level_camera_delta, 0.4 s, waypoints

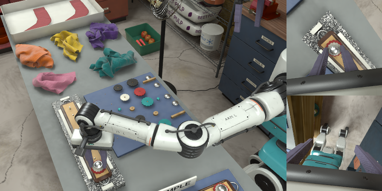R 471 642 1083, 6 95 -31, 83 12 54, 128. L -159 859 517, 0 100 -1, -100 0 8, 37. Base. Camera 923, 0 71 71, 100 0 0

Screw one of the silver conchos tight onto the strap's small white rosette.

R500500500 L500500500501397500500
